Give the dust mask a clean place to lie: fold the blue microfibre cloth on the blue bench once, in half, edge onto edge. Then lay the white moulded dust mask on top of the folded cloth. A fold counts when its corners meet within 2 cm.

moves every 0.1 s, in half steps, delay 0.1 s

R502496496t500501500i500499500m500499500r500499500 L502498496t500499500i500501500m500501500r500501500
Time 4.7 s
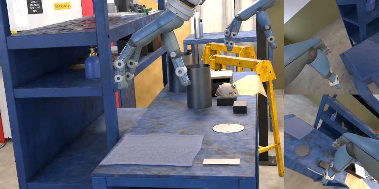C513 R610571763500600500403500524153t526483696i537667699m507668700r478668694e659448671 L501570605500600500597500476153t526517696i537333698m507332700r478331694e587474502

R495500489t500509502i500491501m500491500r500491500 L504502498t500491502i500509501m500509500r500509500
R484506480t500511502i500488501m500488500r500488500 L508508503t500489502i500513501m500512500r500512500
R469518465t500516501i500486501m500488500r500488500 L511518507t500484501i500514501m500512500r500512500
R457526451500498500500t500512500i500488500m500488500r500488500e466514480 L515526510t500488500i500512500m500512500r500512500
R446532438t500509500i500489500m500488500r500488500e460516476 L519532514500502500500t500491499i500511500m500512500r500512500
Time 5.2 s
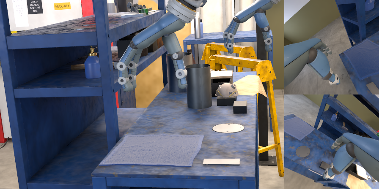C513 R606574758500600500403500524125t527500698i537650700m507653700r478653694e657448669 L502573606500600500597500476125t527500698i537350700m507347700r478347694e587475503

R439536431502496500500t500511500i500489500m500488500r500488500e457518473 L520538518500504500500t500489500i500511500m500512500r500512500
R433538427502494502500t500511500i500489500m500488500r500488500e459518474 L524544521500506500500t500488500i500511500m500512500r500512500
R433542425500492502500t500510500i500489500m500488500r500488500 L528550523502508500500t500488500i500511500m500512500r500512500
R433542425500492502500t500509500i500489500m500488500r500488500 L528554523502508500500t500490500i500511500m500512500r500512500
R433542425500492502500t500509500i500490500m500488500r500489500e456524479 L528554525502508500500t500490500i500510500m500512500r500511500
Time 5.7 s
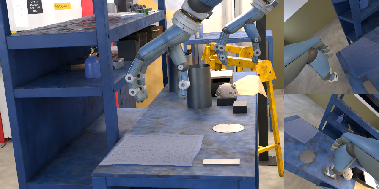C513 R592583745500600500402500520095t527513698i537634700m507635700r478635694e651450662 L506582611500600500596500472094t527485698i537366700m507365700r478365694e586476506

R431540425500492502500t500509500i500495500m500495500r500495500 L528554525500510500500t500492500i500505500m500505500r500505500
R431540425500492502500t500499500i500499500m500499500r500496500 L528552525500510500500t500498500i500503500m500504500r500504500
R431540425500492502500t500505499i500495499m500497499 L530554525500510500500t500498500
R433542427500492502500t500502500i500498500m500498500e454534481 L530554523502510500500i500503500
R433542425500490502500t500504500m500498500e450536481 L530554525502510500500t500491499i500507499m500503499
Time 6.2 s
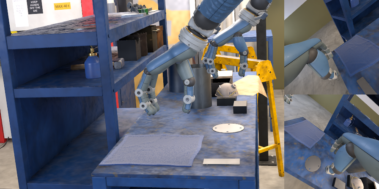C513 R577593729501600500401501515078t527522698i537625699m507626699r478626694e644454656 L512595617500600499594499465077t527477698i537374700m507374700r478373694e583480511

R431542425500490502500t500510499i500496500m500497500e450538481 L528554523502510500500t500497500i500502500m500501500
R431542425500492502500t500501500i500501500m500499500e452538481 L528556523500508500500t500501500i500498500
R431542427500492502500i500501500e452542479 L526556523500508500500m500499500
R433542427m500501500e452544479 L526554523500508500500m500499500
R431542427500494504500m500501500e466534502 L526554521502508500500t500501500
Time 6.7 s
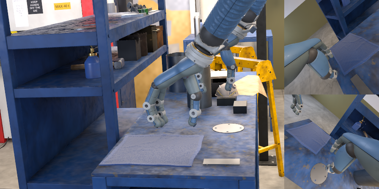C513 R560605711502600500400501508074t526525698i537625700m507624699r478626694e633462647 L518609623500600499591499458074t527476698i537375700m507375699r478374694e580485518

R431544427500494504500e470528515 L522550518
R433546427500494504500 L520548516
R437546431e464536514 L517544512
R440548436e467536523 L511540507
R451548449 L508536501500502500500
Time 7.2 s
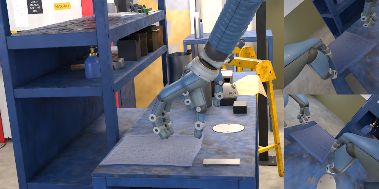C513 R545616696501600500400501505074t527525698i537625700m507625699r478626694e628467648 L521620627500600500590500456075t527476698i537375700m507375699r478374694e578490524

R466548462 L506532501
R480544478 L502524498
R493536489 L502520496
R500524496 L502512496
hold
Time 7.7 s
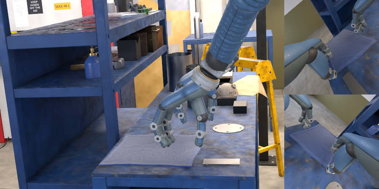C513 R540626691501600500400501504074t527525698i537625700m507625699r478626694e622474648 L522627628500600500590500455075t527476698i537375700m507375699r478374694e576494525

R502500498
hold
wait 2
R502498498
hold
R504496496 L505494494
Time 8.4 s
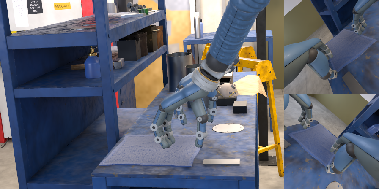C513 R540627691500600500400500504074t527525698i537625700m507625699r478626694e621475647 L522627628500600500590500455075t527476698i537375700m507375699r478374694e576494525

R505494494
hold
hold
hold
R502500498t500501500i500499500r500499500 L502500498t500499500i500501500m500501500r500501500
R502514498t500510500i500491500m500491500r500491500 L502514498t500491500i500509500m500509500r500509500
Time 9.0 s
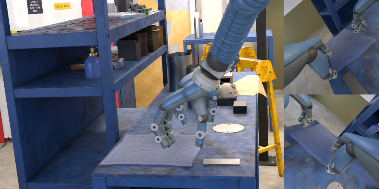C513 R540626691500600500400500504074t527525698i537625700m507625699r478626694e621474647 L522626627500600500590500455075t527476698i537375700m507375699r478374694e576493525

R502528498t500512500i500488500m500488500r500488500 L502528498t500488500i500512500m500512500r500512500
R502540498t500512500i500488500m500488500r500488500 L502542498t500489500i500512500m500512500r500512500
R500544498t500501500i500499500m499500500r500494500 L500544500t500491500i500505500m500505500r500505500
R502542498500498500500t501510498i500494499m500498499r500495500 L502544500t500498500i500504500m500505500r500505500
R502540496t500503500i500497500m500496500 L502538498t500498500
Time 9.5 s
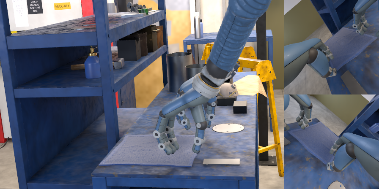C513 R540633691500600500400500504050t527537698i537612700m507613699r478613694e618479647 L522633628500600500589499455049t527463698i537388700m507388699r478387694e575498527

R502534498m500496500r500498500 L504534498m500501500
R502528498t499497501i500501501m500501501 L502530496t500489498i500506499m500502499
R502524498t500510498i500494499m500498500 L502524498t500497500i500502500m500501500
R502520496t500501500i500499500m500498500 L502522496t500492498i500505499m500503499
R502516496 L504518498t500504501i500497501m500499501
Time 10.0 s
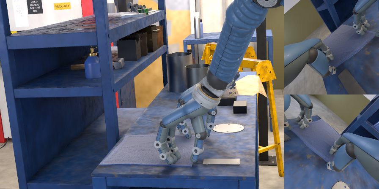C513 R540642691500600500400500503039t527544697i537607699m507611699r478610694e613487647 L522642628500600500590500455038t527456697i537393699m507391699r478390694e573504529

R504514496i500503500 L502514496
R506514497i500504501 L504514496i500495501
Rm500500501 Lm499498501
Rt500497500i501504501 Lt500502500i501494501
Lt500503500m499497501
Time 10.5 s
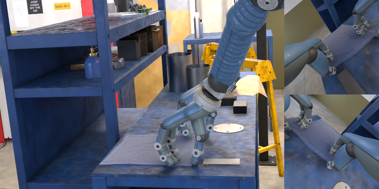C513 R540642691499600500400499504040t527542698i537607699m507609699r478610694e612488647 L522642628499600501589501455039t527458698i537393699m507392699r478390694e572505529

Ri501505501m500501501 Li501494501
Rt499502501i500499501m500497501r500496500 Lt500498501i500500501m500502501r500504500
R511510495t500503501i500497501m500496501r500495500e498506522 L509508495t500497501i500502501m500504501r500505500
R513506493t500504500i500496500m500496500r500495500e503498528 L513506495t500496501i500503501r500505500
R517506494t500506500i500494500m500495500r500495500e505496533 L515506495t500494500i500505500m500505500r500505500
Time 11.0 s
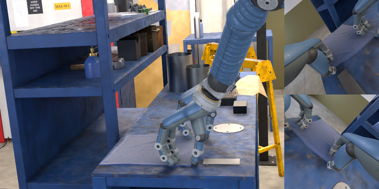C513 R540642691499600500400499504036t526543698i537605700m507605700r478605694e613487648 L522642628499600501589501455037t526457699i537395700m507395700r478395694e573504529

R517506492t500506500i500494500m500495500r500495500e503498530 L517506496t500493500i500506500m500505500r500505500
R517506492r500495500e500502522 L519506494t500493499i500505500m500505500r500505500
R517506490t500505500i500495500m500495500r500495500e497506514 L519506494t500494499i500505500m500505500r500505500
R517506490t500505500i500495500m500495500r500495500 L517506494t500495500i500505500m500505500r500505500
R517506490t500505500i500495500r500495500 L517506496i500505500m500505500r500505500
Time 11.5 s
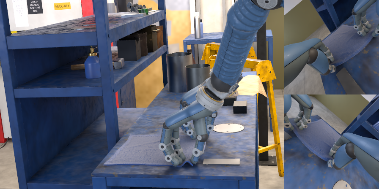C513 R542642690499600500400499504020t526551698i537596700m507598699r478598694e614485650 L524642628499600501590501455019t526448698i537403700m507402699r478402694e573503529

R517506492t500505500i500495500m500496500r500495500 L517506496t500496500i500505500m500505500r500505500
R517506492t500505500i500495500m500496500r500495500 L517506496t500495500i500505500m500505500r500505500
R515506491t500505500i500495500m500496500r500495500 L517506494t500495500i500504500m500504500r500505500
R515506491t500505500i500495500m500496501r500495500 L515506493t500495500i500504500m500504500r500505500
Rt500505500i500495500m500496501r500495500 Lt500495500i501504500m500504500r500505500
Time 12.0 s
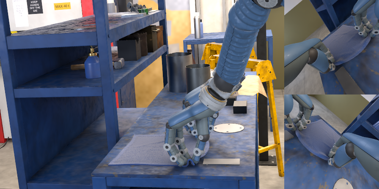C513 R544642689499600500400499504005t526559698i537589700m507591699r478590694e614484649 L527642628499600500589501455006t526441698i536410699m507409699r478410694e573503529

R511504495t500505500i500495500m500496500r500495500 L509504495t500495499i501504500m500504500r500505500
R509496495t500507500i500494500m500495500r500495500 L506496497t500494499i500505500m500505500r500505500
R506486497t500503499i500497500m500499500r500495500 L506486497t500498499i500503500m500505500r500505500
R504470496t501516495i500491497m500495498r500496500 L504470496i500500499m500506500r500504500
R500456498t502529490i499484494m500491496 L500454498i500499499m500506499
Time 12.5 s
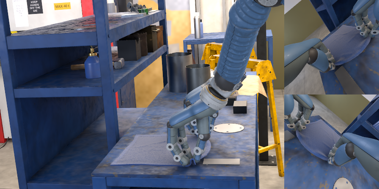C513 R545640689500600500400500504002t526559699i537585701m507589700r478582694e616482648 L527641628500600500590500455002t527441699i537413700m507414700r478418694e574501529

R490440499t504537486i499479492m501488495 L490440499t500493498i500504499m501502499e509476493
R482436502 L482436502t501482495i499512497m501504497e507482495
R474438503e527468547 L474440503t502471490i499518494m501507496
R474448503 L473448505t503467487i499519492m501509495
R483464504i498479491 L482464502i499520492m501509495
